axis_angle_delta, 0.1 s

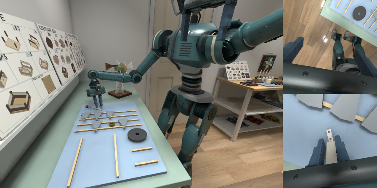R 519 -268 824, -7 25 -97, 95 32 1, 22. L 331 301 1242, 0 -1 -100, 0 -100 1, 110. Base. Camera 665 569 1209, -46 -82 -34, -88 48 4

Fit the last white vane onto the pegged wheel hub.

right position: 0.0 0.3 -1.2
left position: 0.0 0.0 0.0
base: 0.0 0.0 0.0
